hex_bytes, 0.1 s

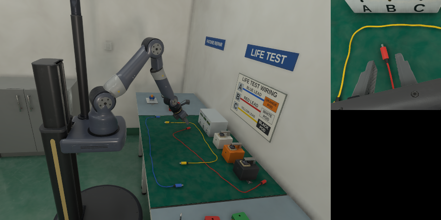R 187 591 1174, 54 78 33, 52 0 -85, 34. Base. Camera 665, 3 40 91, 100 -8 0

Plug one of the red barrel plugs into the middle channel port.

7E37F08B580F7FD7EDB12800800800
